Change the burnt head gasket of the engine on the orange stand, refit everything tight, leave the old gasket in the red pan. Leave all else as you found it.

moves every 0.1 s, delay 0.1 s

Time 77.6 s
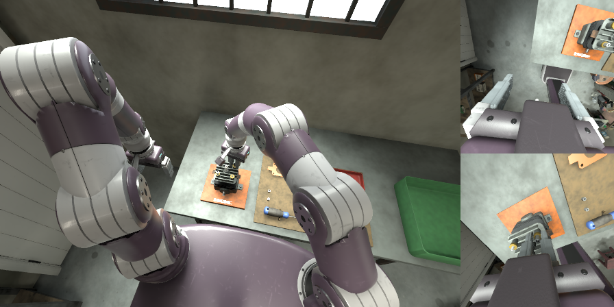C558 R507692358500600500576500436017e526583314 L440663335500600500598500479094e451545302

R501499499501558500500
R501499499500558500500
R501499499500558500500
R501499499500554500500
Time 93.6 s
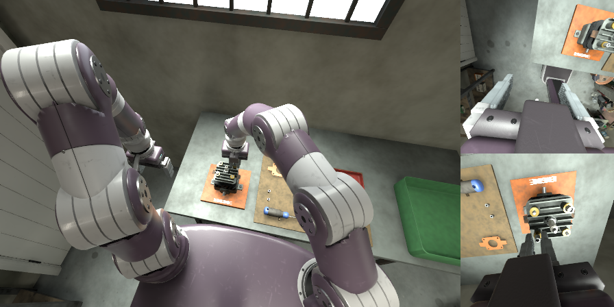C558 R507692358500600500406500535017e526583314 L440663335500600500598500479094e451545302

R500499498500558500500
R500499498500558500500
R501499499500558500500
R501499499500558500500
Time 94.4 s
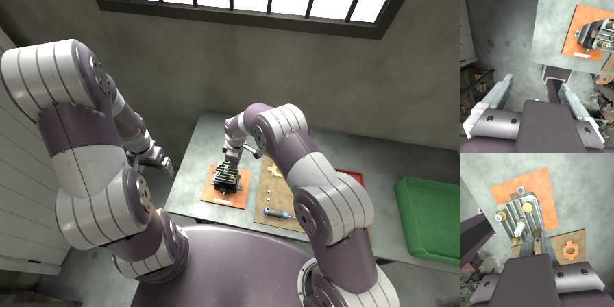C558 R507692358500600500551500586017e526583314 L440663335500600500598500479094e451545302

R500499499500558500500
R501500499500559500500
R501500499500559501500
R501499499500558501500
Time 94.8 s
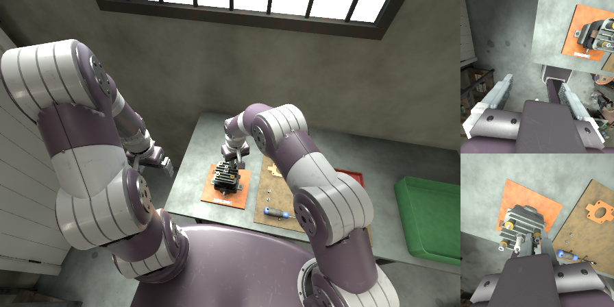C558 R507692358500600500599500517017e527583314 L440663335500600500598500479094e451545302

R501498499500558500500
R501499499500558500500
R500499498500558500500
R501499498500558500500
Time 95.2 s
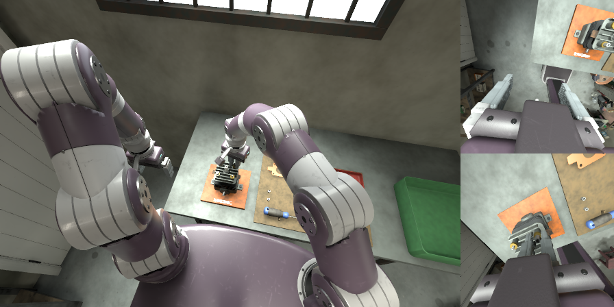C558 R507692358500600500569500427017e526583314 L440663335500600500598500479094e451545302

R501499499500558500500
R501499499501559500500
R501499499501558500500
R500499499500554501500
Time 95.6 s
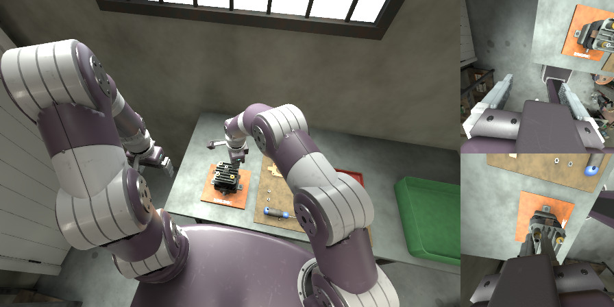C558 R507692358500600500499500400017e526583314 L440663335500600500598500479094e451545302

R500499499500534501500
R501499499500512500500
hold
hold
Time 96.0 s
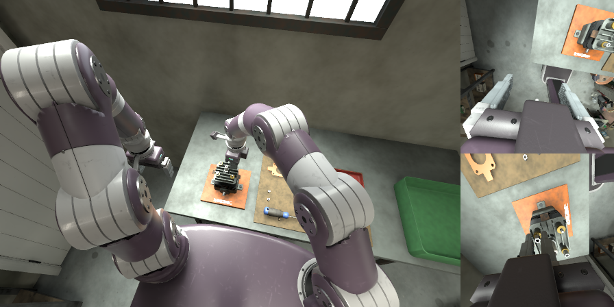C558 R507692358500600500469500405017e526583314 L440663335500600500598500479094e451545302

R501499499501475500483
R501499499501451500500
R500499498500443500500
R500499499500442500500
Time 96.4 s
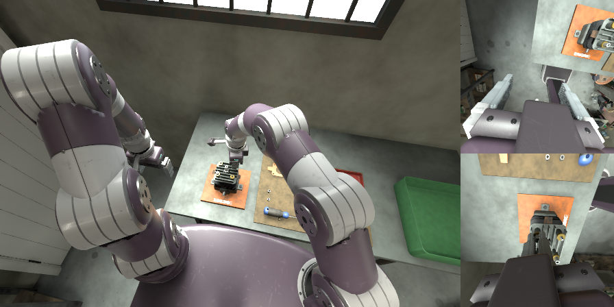C558 R507692358500600500525500403010e526583314 L440663335500600500598500479094e451545302

R500499499500442500500
R500499498500442500500
R501499498500442500500
R501499498500442500500
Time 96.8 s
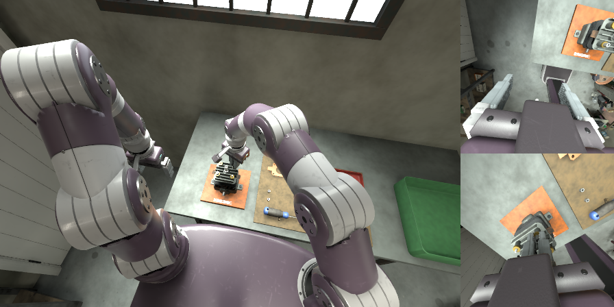C558 R507692358499600500594501467010e527583314 L440663335500600500598500479094e451545301

R501499498500442500500
R501499498500442500500
R501499498500441499500
R501499498500442499500
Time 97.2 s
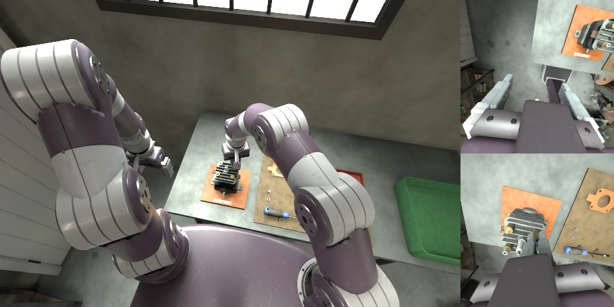C558 R507692358500600500591500541010e527583314 L440663335500600500598500479094e451545301

R501499498500442500500
R501500498500442500500
R501500498500442500500
R501500498500442500500
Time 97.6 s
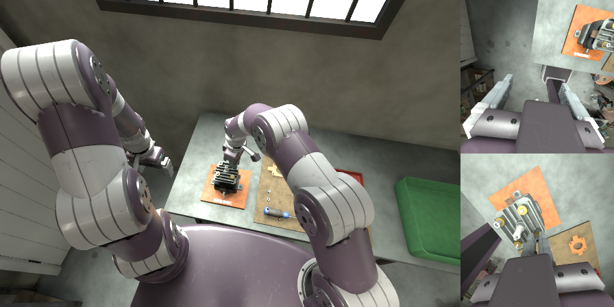C558 R507692358500600499526501596010e527583314 L440663335500600500598500479094e451545302

R501500498500442500500
R501500499500442500500
R501500499500442500500
R501500499501441500500
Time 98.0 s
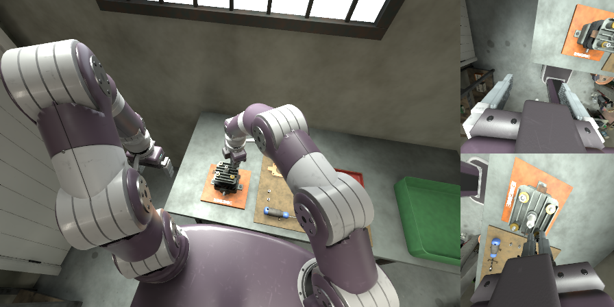C558 R507692358500600499444501583010e526584314 L440663335500600500598500479094e451545302

R501499499501442500500
R501498499500442500500
R501497499500441500500
R501497499501446500500
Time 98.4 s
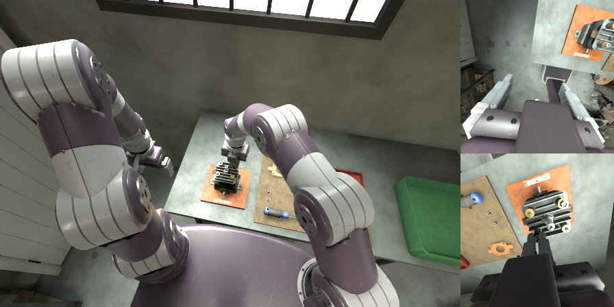C558 R507692358501600500400501509010e526583313 L440663335500600500598500479094e451545302

R501498499501466500500
R501498499
hold
hold
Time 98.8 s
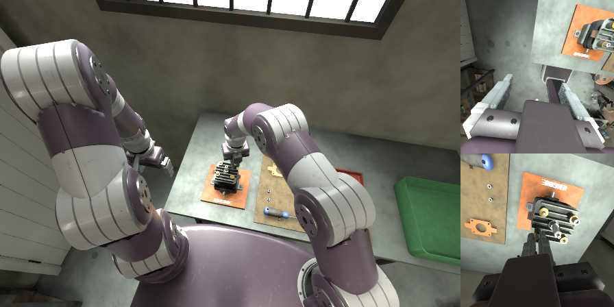C558 R507691358501600500402501479010e526583313 L440663335500600500598500479094e451545302

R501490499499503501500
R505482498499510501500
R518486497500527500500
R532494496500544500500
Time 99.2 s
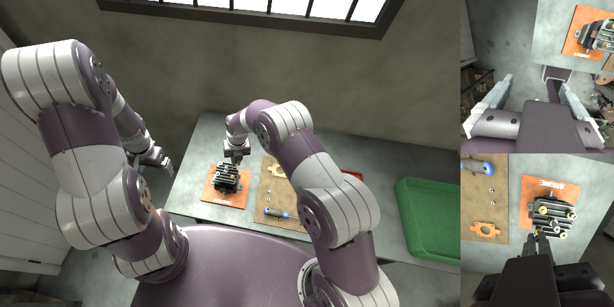C558 R510686358500600500400500499010e529578312 L440663335500600500598500479094e451545302

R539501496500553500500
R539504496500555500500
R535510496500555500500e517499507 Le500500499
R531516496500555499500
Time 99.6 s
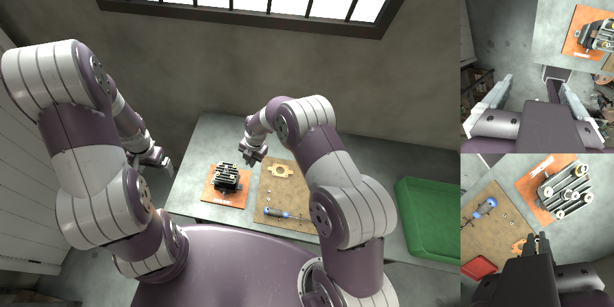C558 R527690356499600500438499579011e537576314 L440663335500600500598500479094e451546302

R528523497499555499500
R525528497500555500500
R524531497501556500500
R523532497501555500500
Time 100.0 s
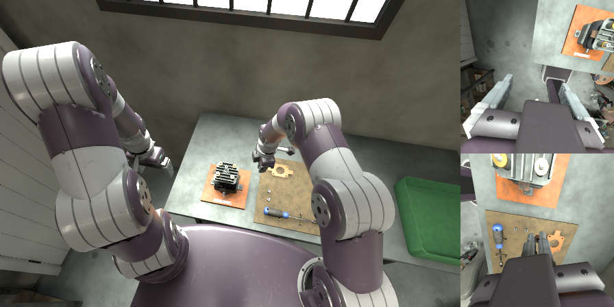C558 R537701355500600500506500600010e543584318 L440663335500600500598500479094e451546301

R523532498500555500500
R522532498500555500500
R519534497500555500500
R515534498501554499500
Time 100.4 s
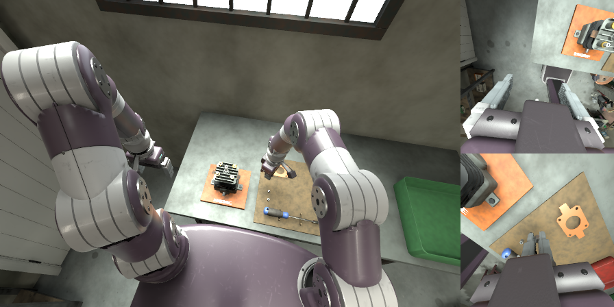C558 R546716355500600499578501563010e549596322 L440663335500600501598500479094e451546301

R509532499501550499500
R503529499501542500500
R501523499501526500500
R500516499501510500500
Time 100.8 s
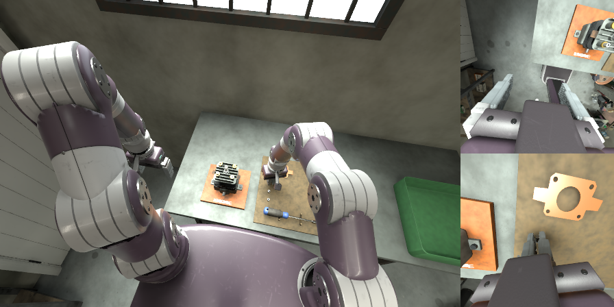C558 R548728354501600500600499508010e550608324 L440663335500600500598500479094e451546301

R500508499
R500502499
R500500499500500500500
hold
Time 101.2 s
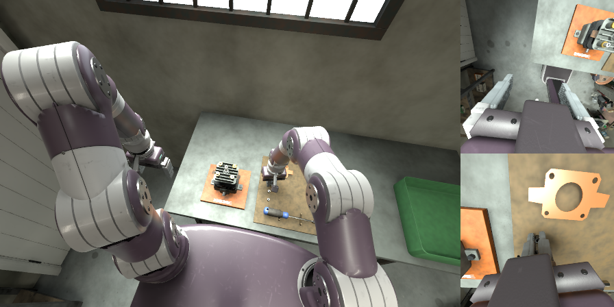C558 R548731355501600500600499506010e550610324 L440663335500600500598500479094e451546302

hold
R500500499500500501510
hold
R501500499500500500500
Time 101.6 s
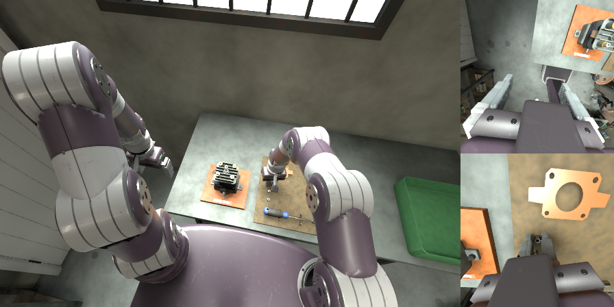C558 R548731354500600500600500506020e550610324 L440663335500600500598500479094e451546301

hold
R500497499
R500489499500502500500
R500479498500506501500
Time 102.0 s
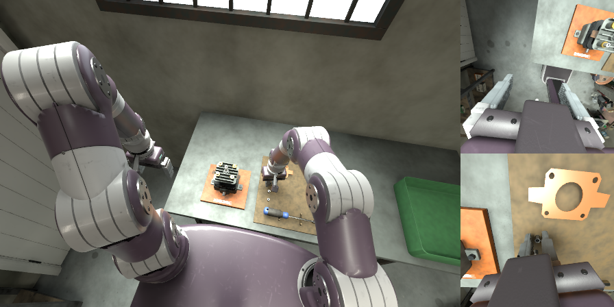C558 R548729354500600500600500505020e550608324 L440663335500600500598500479094e451546301

R497466498500519501500
R491457498500531500500
R479457497500537500500
R468461495499538500500
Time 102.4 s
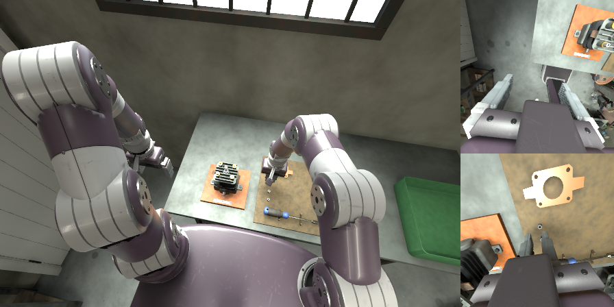C558 R543713354500600501594500466020e547593321 L440663335500600500598500479094e451546301

R463462495499539501500
R462463495499539501500
R463464495499538501500
R463464495500538500500
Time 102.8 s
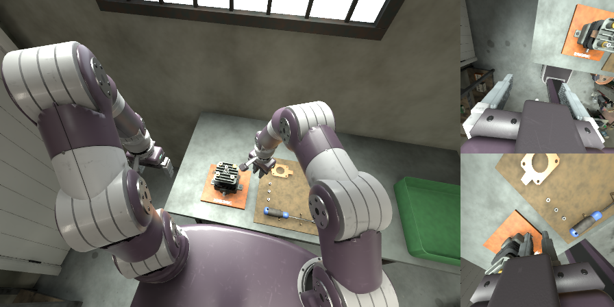C558 R528697353500600501561501420020e538581315 L440663335500600500598500479094e451546301

R462464495500539500500
R460466495499539501500
R457473495499539501500
R453481495500540501500
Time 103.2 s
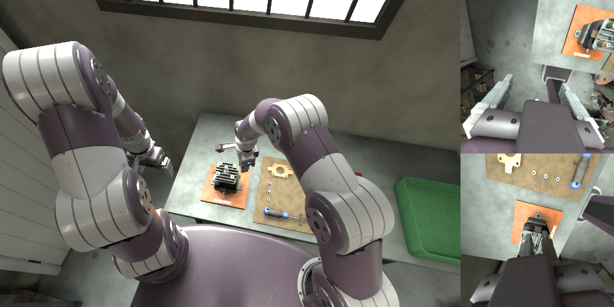C558 R510684351500600500507500400020e529573309 L440663335500600500598500479094e451546302

R450490494500540501500
R452500494500539500500
R467515496500536500500
R482527497500532501500
